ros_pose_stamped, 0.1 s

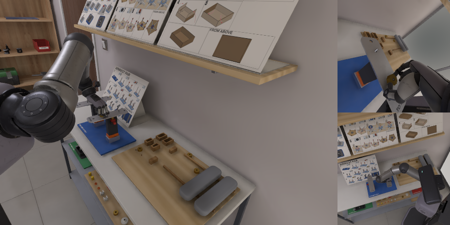R 492 -80 171, 1 0 -100, -43 -90 -1, 11, tips 14 23 90, 14 55 92, 6 37 53, -8 36 47. Base. Camera -292 -486 655, 88 9 -47, 13 -99 5
pose: {position: {x: 0.4916, y: -0.0796, z: 0.1715}, orientation: {x: -0.976, y: 0.218, z: -0.006, w: 0.002}}
gripper: {position: 0.0109}
thumb: {thumb_x: 0.0144, thumb_y: 0.0227, thumb_z: 0.0905}
index: {index_x: 0.0145, index_y: 0.0549, index_z: 0.0916}
middle: {middle_x: 0.0057, middle_y: 0.0374, middle_z: 0.0528}
ring: {ring_x: -0.0084, ring_y: 0.0358, ring_z: 0.0468}
base: {forward: 0.0000, left: 0.0000, turn_left: 0.000}

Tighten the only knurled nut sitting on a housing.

pose: {position: {x: 0.4920, y: -0.0781, z: 0.1706}, orientation: {x: -0.938, y: 0.348, z: -0.001, w: 0.001}}
gripper: {position: 0.0000}
thumb: {thumb_x: 0.0146, thumb_y: 0.0298, thumb_z: 0.0870}
index: {index_x: 0.0157, index_y: 0.0467, index_z: 0.0881}
middle: {middle_x: 0.0057, middle_y: 0.0375, middle_z: 0.0528}
ring: {ring_x: -0.0083, ring_y: 0.0358, ring_z: 0.0468}
